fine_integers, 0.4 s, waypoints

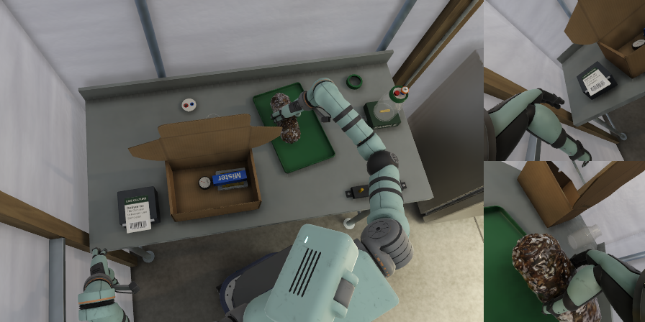R 579 -299 73, 17 -5 -98, 25 97 0, 65, tips 13 2 105, 17 79 105, 3 80 105. L 360 413 200, 0 0 -100, -100 0 0, 81, tips 13 10 103, 18 -89 104, 3 -89 105. Base. Camera 134 170 1283, 29 -19 -94, -47 -88 4
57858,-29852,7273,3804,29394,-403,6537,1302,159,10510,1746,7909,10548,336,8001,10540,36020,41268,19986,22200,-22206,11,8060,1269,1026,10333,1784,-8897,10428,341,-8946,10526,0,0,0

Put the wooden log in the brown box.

46559,-27893,11703,9994,28061,-891,5085,1366,2322,10413,1683,6350,10573,342,7361,10525,35918,41259,20023,22211,-22213,6,8060,1269,1024,10334,1784,-8896,10429,340,-8945,10527,3,3,5
